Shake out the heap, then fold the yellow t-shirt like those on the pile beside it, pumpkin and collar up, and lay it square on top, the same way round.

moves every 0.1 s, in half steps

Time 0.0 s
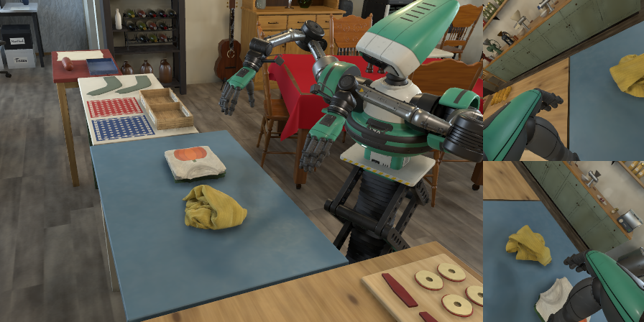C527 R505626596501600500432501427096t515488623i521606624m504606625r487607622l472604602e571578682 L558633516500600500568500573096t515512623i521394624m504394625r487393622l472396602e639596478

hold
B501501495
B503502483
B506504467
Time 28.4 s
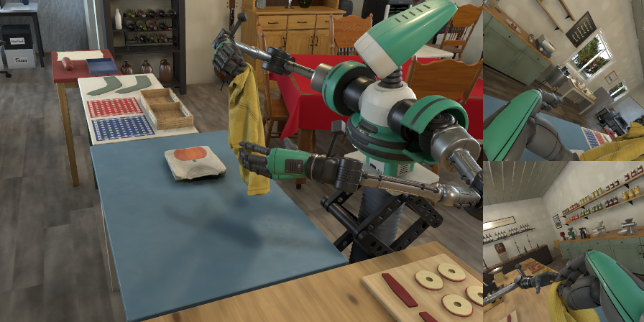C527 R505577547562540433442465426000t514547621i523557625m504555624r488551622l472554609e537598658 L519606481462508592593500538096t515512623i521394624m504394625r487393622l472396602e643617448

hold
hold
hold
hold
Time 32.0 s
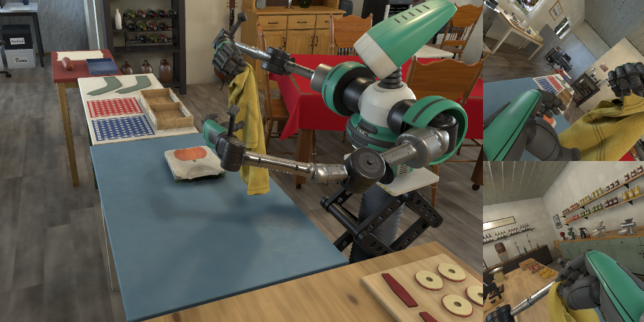C527 R505577547562540433442465426000t514547621i523557625m504555624r488551622l472554609e537599658 L495611530539509592592500461067t515495624i521412625m504412625r488411622l472410609e581623483

L516500537
L516500539
L518502537
L517500535
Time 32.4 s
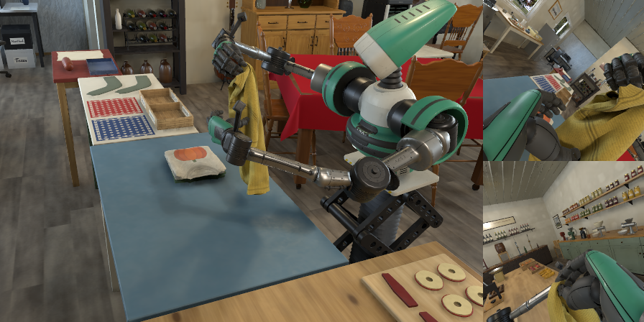C527 R505577547562540433442465426000t514547621i523557625m504555624r488551622l472554609e537599658 L498612538538509592592500461067t515495624i521412625m504412625r488411622l472410609e584628480

L514500531
L512500524
L508500514
hold
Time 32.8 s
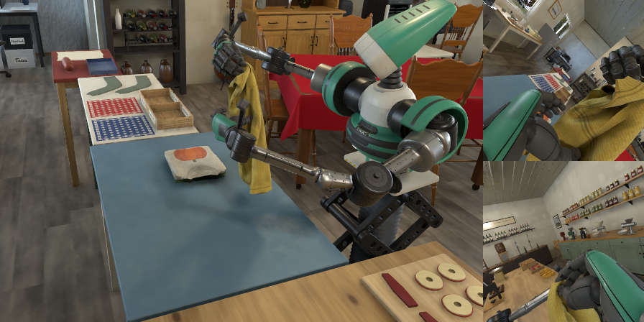C527 R505577547562540433442465426000t514547621i523557625m504555624r488551622l472554609e537599658 L500612542538509592592500461067t515495624i521412625m504412625r488411622l472410609e585630479

hold
hold
hold
hold
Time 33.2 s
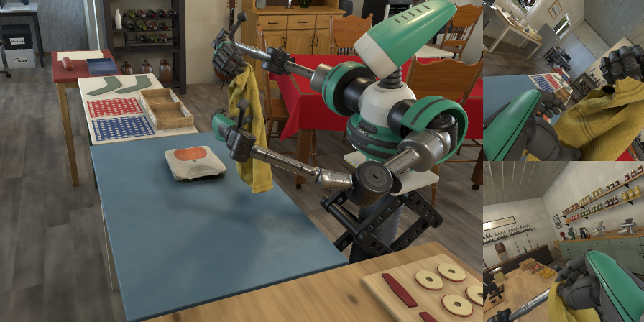C527 R505577547562540433442465426000t514547621i523557625m504555624r488551622l472554609e537599658 L500612542538509592592500461067t515495624i521412625m504412625r488411622l472410609e585630479

hold
hold
hold
hold
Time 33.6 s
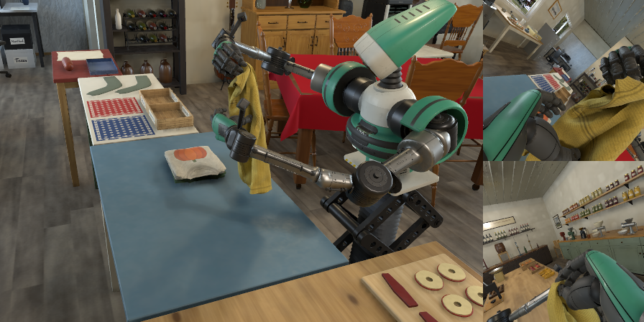C527 R505577547562540433442465426000t514547621i523557625m504555624r488551622l472554609e537599658 L500612542538509592592500461067t515495624i521412625m504412625r488411622l472410609e585630479

hold
hold
hold
hold
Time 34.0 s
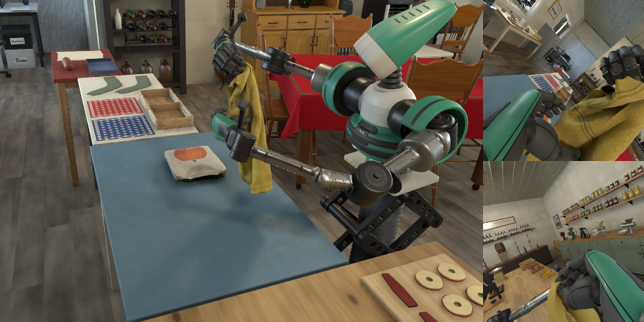C527 R505577547562540433442465426000t514547621i523557625m504555624r488551622l472554609e537599658 L500612542538509592592500461067t515495624i521412625m504412625r488411622l472410609e585630479

hold
hold
hold
hold
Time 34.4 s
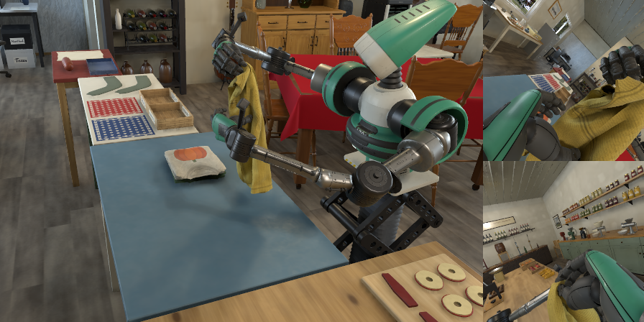C527 R505577547562540433442465426000t514547621i523557625m504555624r488551622l472554609e537599658 L500612542538509592592500461067t515495624i521412625m504412625r488411622l472410609e585630479

hold
hold
hold
hold
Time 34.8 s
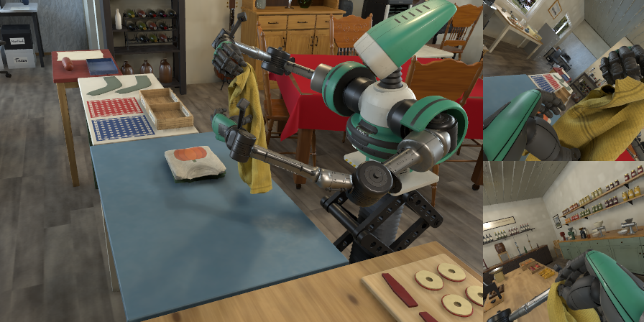C527 R505577547562540433442465426000t514547621i523557625m504555624r488551622l472554609e537599658 L500612542538509592592500461067t515495624i521412625m504412625r488411622l472410609e585630479

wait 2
L501500502t500499500i500501500r500503500l500503500
L501500504t500492500i500504500m500502500r500506500l500506500
L502500506t500497500i500502500r500502500l500501500
L502500506t500495500i500505500m500505500r500505500l500504500
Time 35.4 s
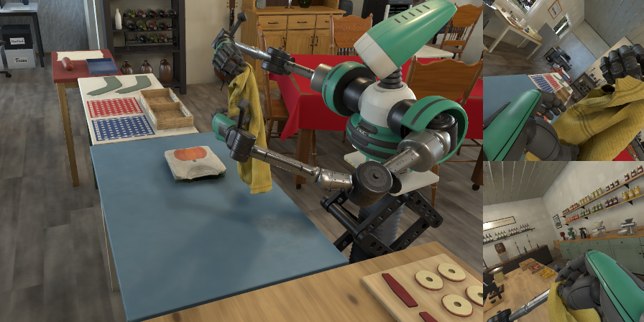C527 R505577547562540433442465426000t514547621i523557625m504555624r488551622l472554609e537599658 L500612543538509592592500461061t515490624i521415625m504414625r488415622l472413609e585630479

L502500506t500496500i500505500m500505500r500505500l500505500
L502500506i500505500m500505500l500505500
L503498505t500496500i500505500m500505500r500505500l500504500
L503498503t500496500i500505500m500505500
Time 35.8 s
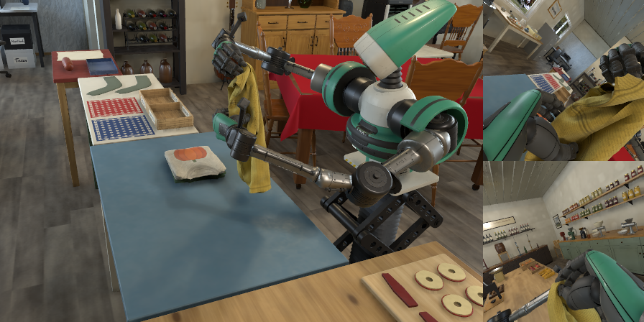C527 R505577547562540433442465426000t514547621i523557625m504555624r488551622l472554609e537599658 L500612544539509592592500461050t515486624i521421625m504420625r488422622l473420609e585631479

Lt500498500i500501500m500501500r500503500l500503500
L500500500t501481497i500510499m500505500r500504500l500504500
Lt503466491i500518496m500509498r500504500l500504500
Lt503468490i500518496m500510498r500505500l500505500
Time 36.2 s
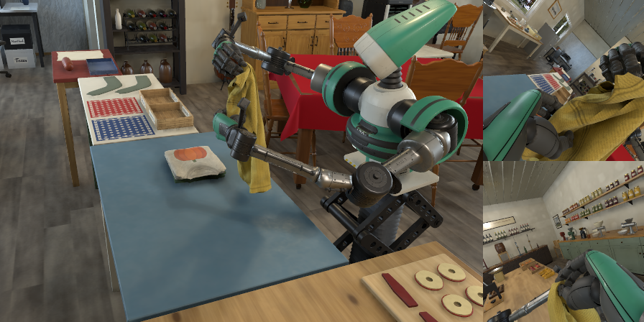C527 R505577547562540433442465426000t514547621i523557625m504555624r488551622l472554609e537599658 L500612544538509592592500461014t517461620i521436623m504428624r488426622l473424609e585631479

Lt501483494m500508498r500506500l500506500
Lt499500500i500502500m500503500r500504500l500504500
Lt498513505i500495502m500498501r500499500l500499500
Lt498522506i500490502m500494502r500496500l500495500
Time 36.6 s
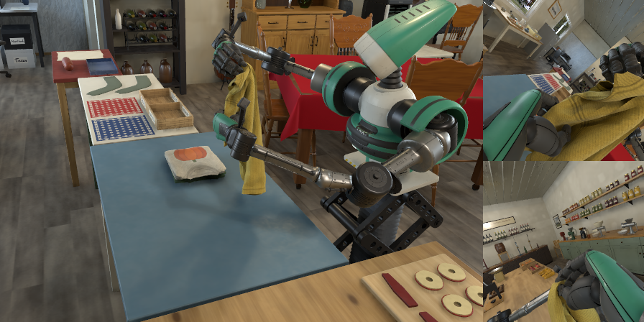C527 R505577547562540433442465426000t514547621i523557625m504555624r488551622l472554609e537599658 L500612544538509592592500461008t517458619i521437623m504432623r488430622l473429609e585631479

Lt498522506i500489503r500496500
Lt499514503i500493501
Lt500506501r500499500
hold
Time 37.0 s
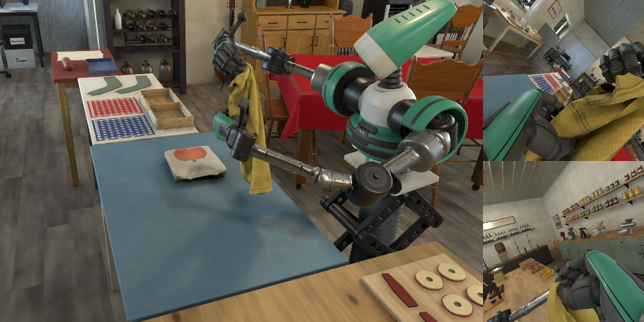C527 R505577547562540433442465426000t514547621i523557625m504555624r488551622l472554609e537599658 L500612544538509592592500461038t515480625i521427625m504427625r488426622l473424609e585631479

Lt500498500i500502500m500501500r500502500l500501500
Lt501492499r500505500l500505500
Lt500498500i500501500r500501500l500501500
Lt500496499i500502500r500503500l500504500
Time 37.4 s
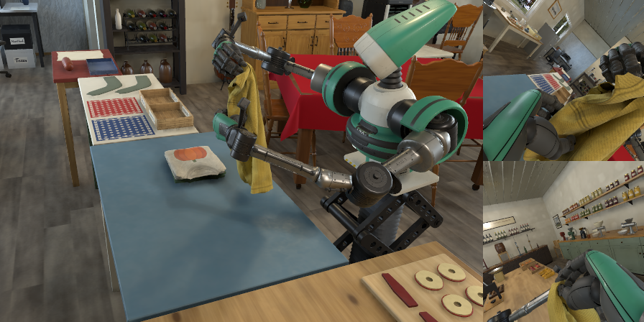C527 R505577547562540433442465426000t514547621i523557625m504555624r488551622l472554609e537599658 L500612544538509592592500461032t515475624i521428625m504428625r488429622l473427609e585631479

Lt501489498i500506499m500503500r500504500l500504500
Lt502476493i500513497m500506499
Lt504466486i499518494m500510497r500503500l500503500
Lt503470485i499518494m500511496r500503500l500504500
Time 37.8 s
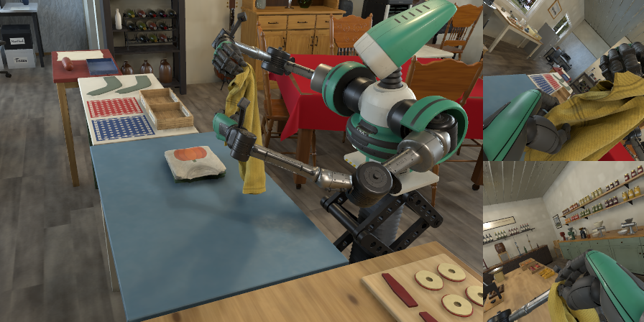C527 R505577547562540433442465426000t514547621i523557625m504555624r488551622l472554609e537599658 L500612544538509592592500461004t517456619i521439623m504434624r488433622l473431609e585631479

Lt502479489m500509497r500504500l500504500
Lt503479489i500517495m500508499r500504500l500504500
Lt503478488i500518494m500508498r500504500l500503500
Lt503477487i500520493m501509498r500504500l500504500
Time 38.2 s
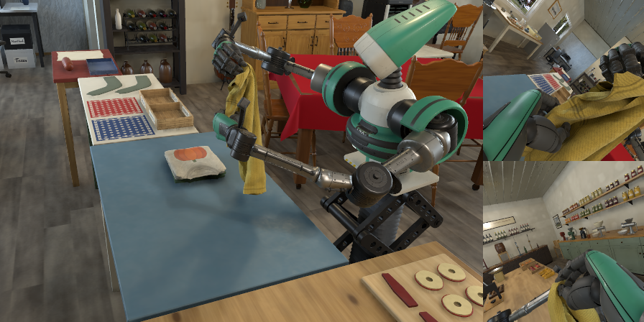C527 R505577547562540433442465426000t514547621i523557625m504555624r488551622l472554609e537599658 L500612544538509592592500461001t517454619i521438624m504438624r488438622l473436609e585631479

Lt503476486i499521492m501509497r500504500l500504500
Lt503475486m501510497
Lt502474485i498522491r500502500l500502500
Lm500510496r500502500l500502500
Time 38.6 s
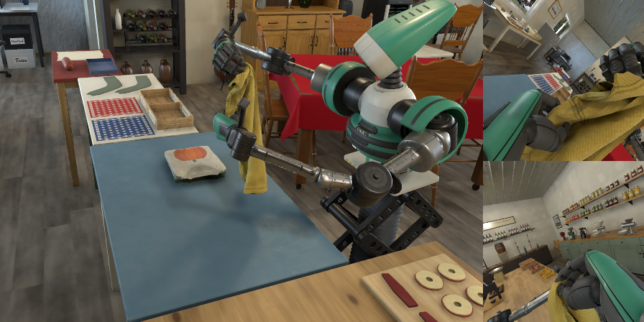C527 R505577547562540433442465426000t514547621i523557625m504555624r488551622l472554609e537599658 L500612544538509592592500461000t518454620i523438625m505439625r488442622l473440609e585631479

Lt502473484i498523491m500511496r500502500l500502500
Lt502473484
Ll500501500
Li494522491m500512495r500502500l500501500
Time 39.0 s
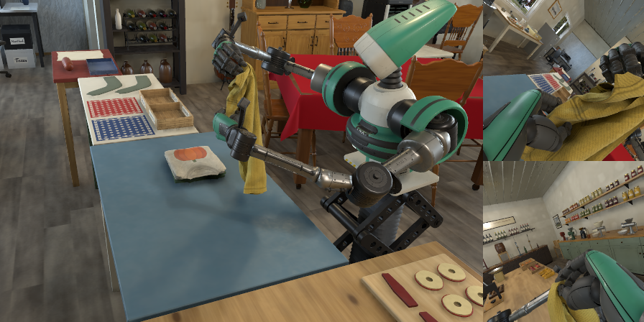C527 R505577547562540433442465426000t514547621i523557625m504555624r488551622l472554609e537599658 L500612544538509592592500461000t520454620i526439625m504439625r488443622l473442609e585631479

Lt501471483
Li494523491m500512495l500501500
Li496524490r500501500l500501500
Lt503471482i498526489m501512495r500501500l500502500
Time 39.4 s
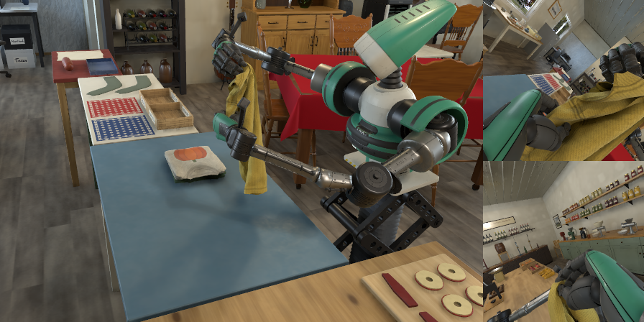C527 R505577547562540433442465426000t514547621i523557625m504555624r488551622l472554609e537599658 L500612544538509592592500461000t516454621i518438626m503441625r488445622l473443609e585631479

hold
Lr500501500
hold
Lt504470482
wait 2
L502498499m501512495
L505492488497496503500r500501499
L512486474491492506500i501527489
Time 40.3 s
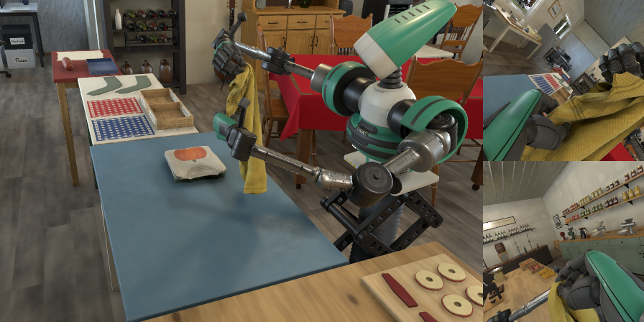C527 R505577547562540433442465426000t514547621i523557625m504555624r488551622l472554609e537599658 L501612543538510592593500462000t517454621i519438626m504441625r488446622l473444609e586631478

L519478462487490512500m501512494l500501500
L522474457483486513500
L523472453481484513500t504469481m501512494r500501500
L524470450479484514500
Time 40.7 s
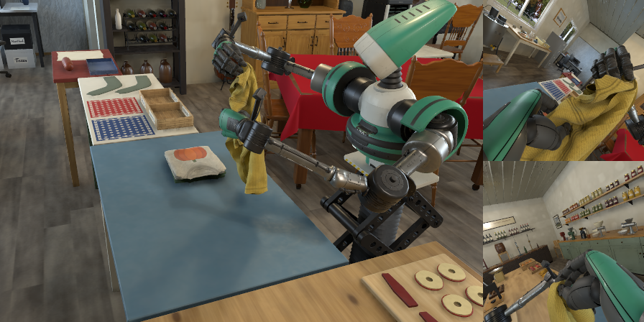C527 R505577547562540433442465426000t514547621i523557625m504555624r488551622l472554609e537599658 L504608536529521593595504470000t517454621i518438626m504441625r488447621l473445609e593628469

L523468455479486514500
L522466459481484513500i502527488
L520464466480484511500e538466465
L519460470480484511500
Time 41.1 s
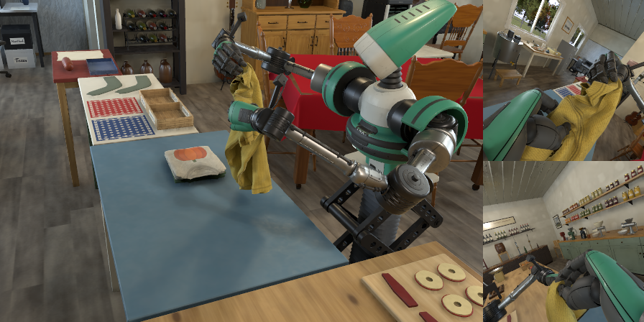C527 R505577547562540433442465426000t514547621i523557625m504555624r488551622l472554609e537599658 L508602526514538591598510481000t517454621i519438626m504441625r488448621l473445609e600622462

L519458477478484512500
L519460478478482510500
L519458478480482509500
L517458479480482509500
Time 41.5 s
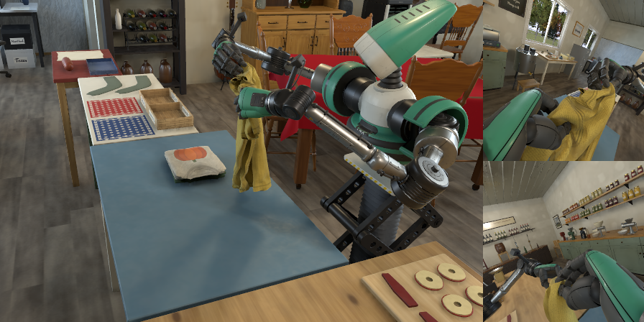C527 R505577547562540433442465426000t514547621i523557625m504555624r488551622l472554609e537599658 L511594521499552585598515492000t517453621i519438626m504441625r488448621l473445609e607615457

L517458479480484509500
R501498502i496477490 L516460481478484510500
R501498504t505522488i497483493m500495497r499502500l500502500 L513464488478482510500
R500496508t503504498i497494498m500499500r499505500l500505500 L513466493480482509500
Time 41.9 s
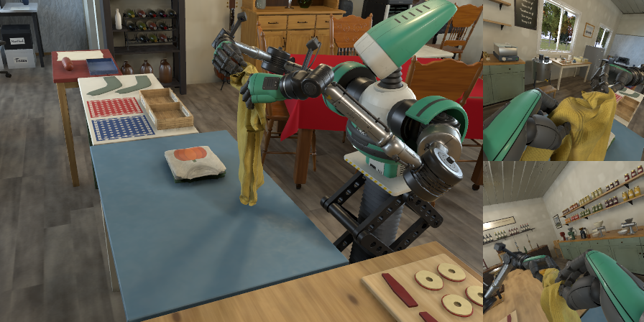C527 R505576547562540433442465426000t513547621i523556626m504555624r488552622l472554609e537598658 L514586516485564575598522501000t517453621i519438626m504441625r488448621l473445609e611608454

R501494510t502484503i498507500m500508501r500511500l500511500 L512468499480482509500
R499492511t502488503i498502500m500503501r500506500l500505500 L510470499478482510500e514462498
R498492515t503482503i499508500m500508501r500508500l500507500 L509470502478482510500
R498492523501502498500t501493501i500502500m500502500r500502500l500502500 L509470502480482509500
